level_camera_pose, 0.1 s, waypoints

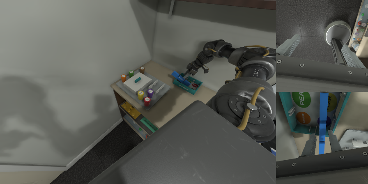R 414 526 630, -22 95 21, -39 11 -92, 32. L -467 265 -87, 0 100 0, 83 0 56, 110. Base. Head -34 50. Camera 633, 0 77 64, 100 0 0
R603631408478595521461511408032 L383566228500600500583500556110 B500500500 E500500

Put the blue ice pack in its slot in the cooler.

R603631408475594523440504420032 E504500
